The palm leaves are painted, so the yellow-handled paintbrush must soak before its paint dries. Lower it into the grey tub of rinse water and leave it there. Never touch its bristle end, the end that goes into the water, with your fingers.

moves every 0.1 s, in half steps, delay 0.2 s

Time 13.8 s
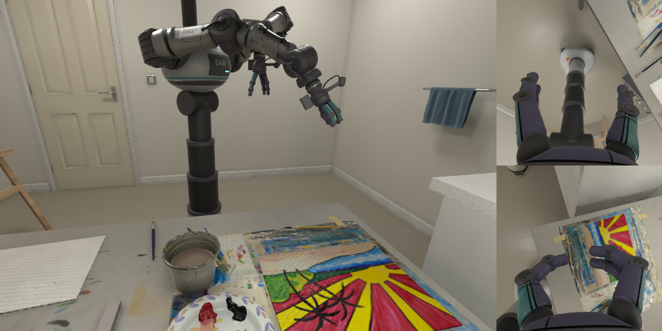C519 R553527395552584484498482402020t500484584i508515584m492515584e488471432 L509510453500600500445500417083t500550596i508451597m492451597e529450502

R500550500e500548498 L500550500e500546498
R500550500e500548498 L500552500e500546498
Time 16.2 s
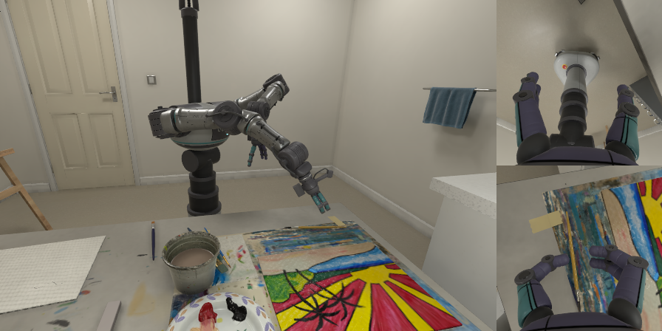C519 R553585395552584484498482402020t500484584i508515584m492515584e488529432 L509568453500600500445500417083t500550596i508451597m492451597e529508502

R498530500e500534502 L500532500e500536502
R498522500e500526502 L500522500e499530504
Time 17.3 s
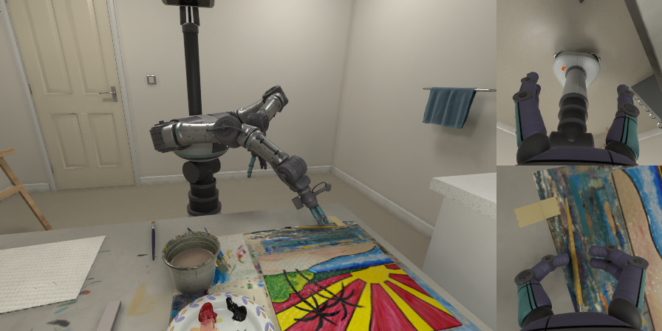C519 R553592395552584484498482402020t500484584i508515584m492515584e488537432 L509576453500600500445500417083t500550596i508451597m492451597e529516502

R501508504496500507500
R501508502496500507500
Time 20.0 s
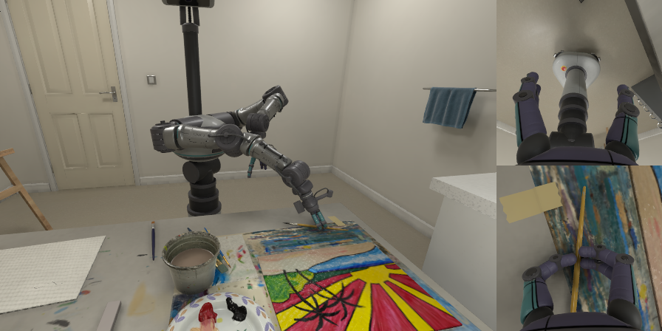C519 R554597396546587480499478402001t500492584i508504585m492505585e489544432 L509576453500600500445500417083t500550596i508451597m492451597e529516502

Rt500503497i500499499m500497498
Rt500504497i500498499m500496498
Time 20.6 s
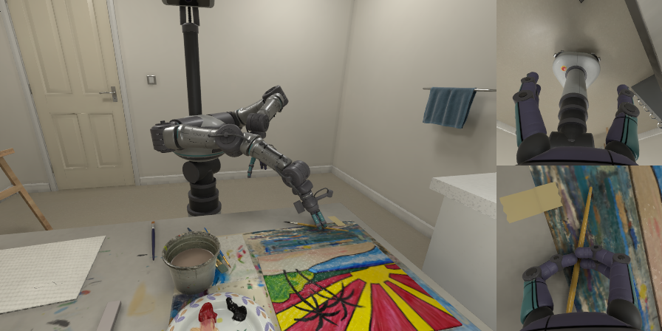C519 R554597396546587480499478402000t500492584i508501583m492505585e489544432 L509576453500600500445500417083t500550596i508451597m492451597e529516502

hold
R493502502502500507500
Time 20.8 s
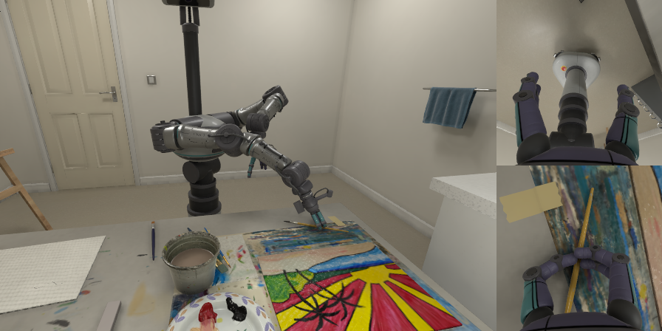C519 R554597396546587480499478402000t500492584i508501583m492505585e489544432 L509576453500600500445500417083t500550596i508451597m492451597e529516502

R484502506505500512500
R475502510508500518500
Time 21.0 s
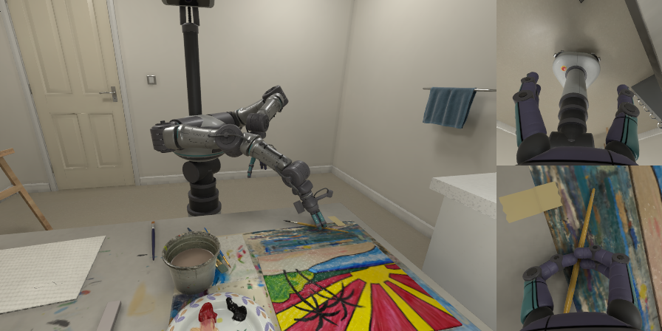C519 R554597397545587480499479402000t500492584i508501583m492505585e489544432 L509576453500600500445500417083t500550596i508451597m492451597e529516502

R468502513511500523500
R466502514510500525500
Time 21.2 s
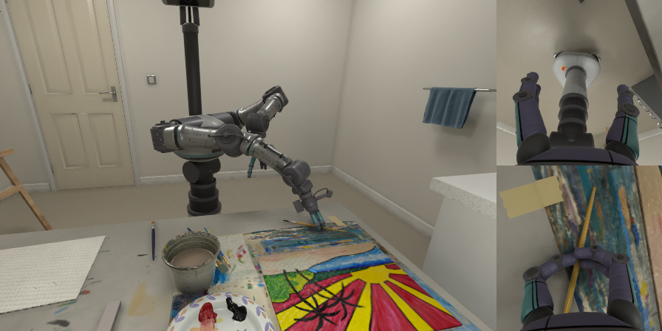C519 R552598397540590483500481402000t500493584i508501583m492505585e489543433 L509576453500600500445500417083t500550596i508451597m492451597e529516502

R465502516510500525500
R467502517510500525500
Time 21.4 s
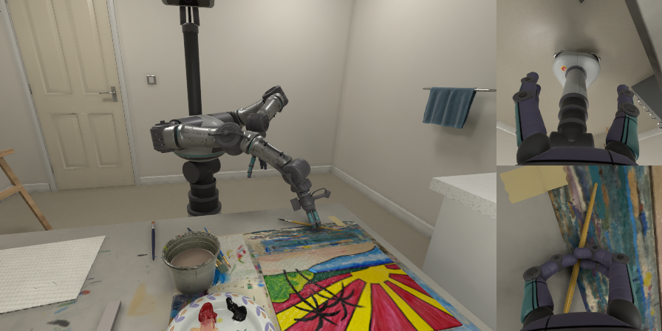C519 R548598399532594486501485401000t500493584i508501583m492505585e489542433 L509576453500600500445500417083t500550596i508451597m492451597e529516502

R466502514510500525500
R466502514510500525500
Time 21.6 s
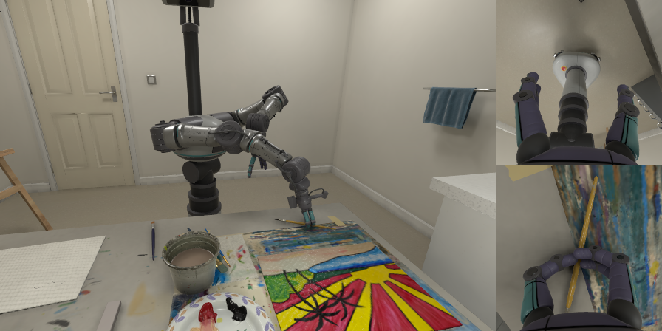C519 R544598401523597490503489401000t500493584i508500582m492505585e489541433 L509576453500600500445500417083t500550596i508451597m492451597e529516502

R468502515510500525500i500501503m500495497
R472502512509500521500
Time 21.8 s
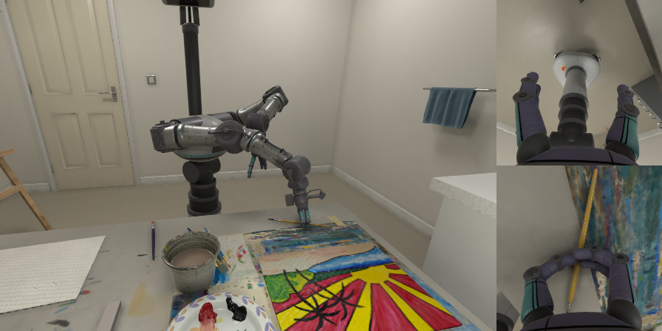C519 R540598402514599494504493400000t500493584i508500581m492505585e489541433 L509576453500600500445500417083t500550596i508451597m492451597e529516502

R480502507506500516500
R489502503504500509500
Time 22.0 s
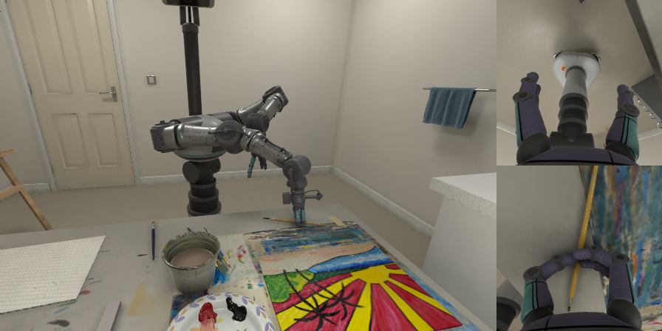C519 R537598404505600498504497400000t500493584i508500581m492505585e489541433 L509576453500600500445500417083t500550596i508451597m492451597e529516502

Rt500504496i500503504m500494496
hold
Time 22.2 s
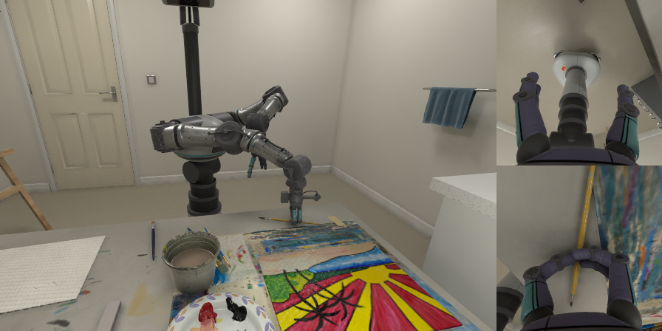C519 R535598405500600500504500400000t500493584i508499581m492505586e489542432 L509576453500600500445500417083t500550596i508451597m492451597e529516502

R500502500
Rt500504498i500503504m500495497
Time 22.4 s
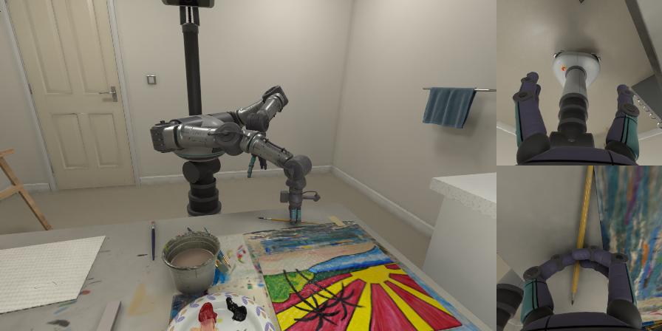C519 R535598405499600500504500400000t500492584i508499581m492505585e488542432 L509576453500600500445500417083t500550596i508451597m492451597e529516502

Rt500501499i500501501m500498499
Rt500499500i500501500m500501500
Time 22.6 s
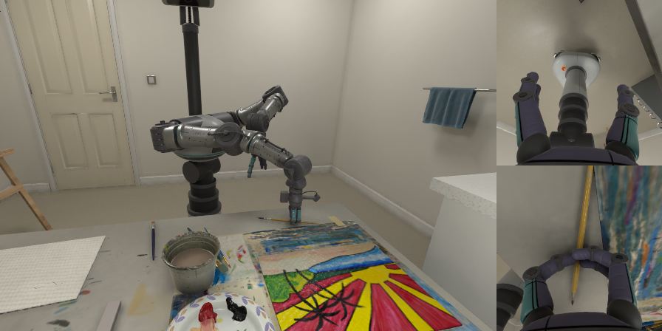C519 R535598405499600500504500400000t500492584i508499581m492505585e488542432 L509576453500600500445500417083t500550596i508451597m492451597e529516502

hold
Rt500498500i500502500m500502500
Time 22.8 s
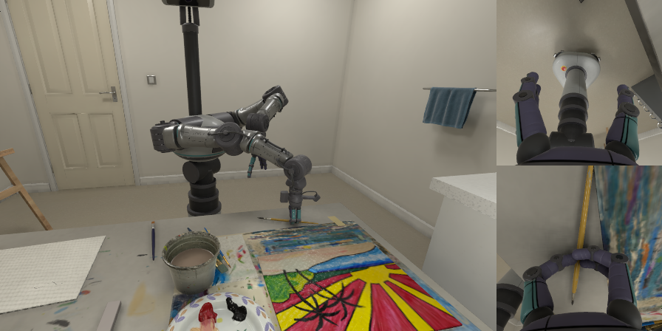C519 R535598405499600500504500400000t500492584i508499581m492505586e488542432 L509576453500600500445500417083t500550596i508451597m492451597e529516502

R500500500i500502501
Rt500497500i500504501m500503500
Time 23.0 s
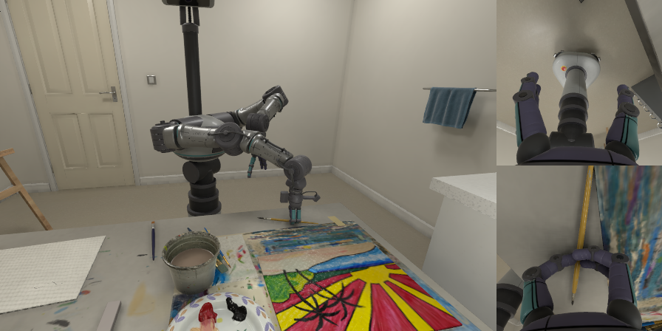C519 R535598405499600500504500400000t500492584i508499580m492506585e488542432 L509576453500600500445500417083t500550596i508451597m492451597e529516502

Rt500495500i500511503m500506500
Rt500496500i500514504
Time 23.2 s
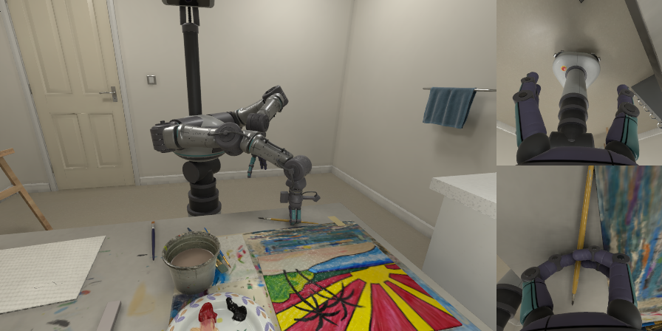C519 R535598405499600500504500400002t500490584i508500580m492507586e489542432 L509576453500600500445500417083t500550596i508451597m492451597e529516502

Rt500498500i500515505m500504499
Ri500512504
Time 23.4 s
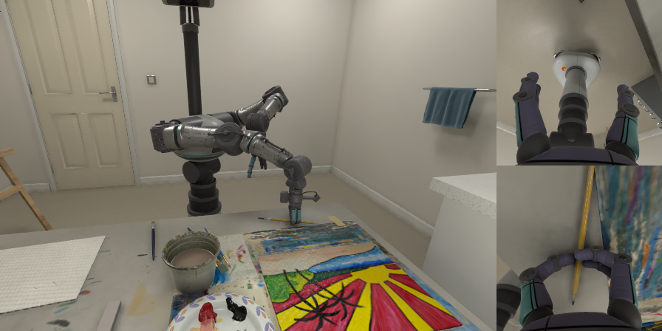C519 R535598405499600500504500400009t500488584i508505581m492510585e489542432 L509576453500600500445500417083t500550596i508451597m492451597e529516502

Ri500509504
Ri500499501
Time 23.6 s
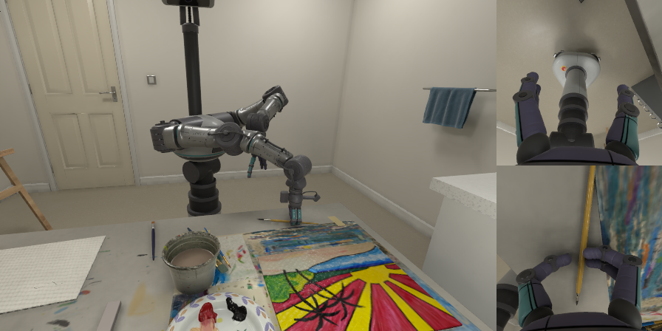C519 R535598405499600500504500400015t500486584i508513584m492512585e489542432 L509576453500600500445500417083t500550596i508451597m492451597e529516502

Ri500495500
hold
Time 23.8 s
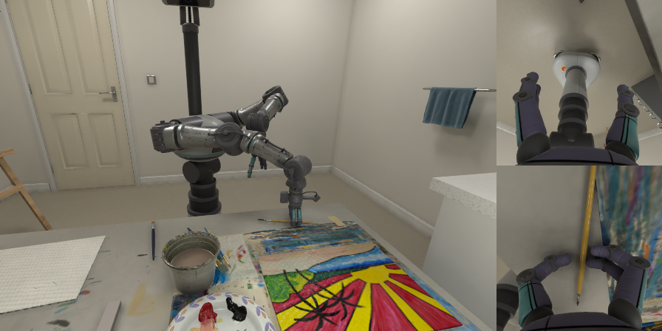C519 R535598405499600500504500400018t500486584i508518586m492512585e489542432 L509576453500600500445500417083t500550596i508451597m492451597e529516502

hold
Rt500503500i500497499m500497500
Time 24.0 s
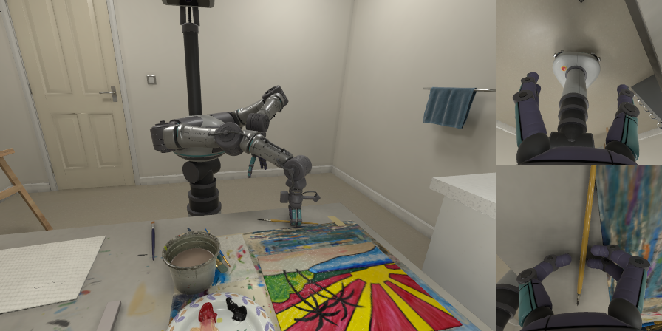C519 R535598405499600500504500400016t500486584i508515585m492513585e489542432 L509576453500600500445500417083t500550596i508451597m492451597e529516502

Rt500504500i500494499m500495500
R500500500t500504500
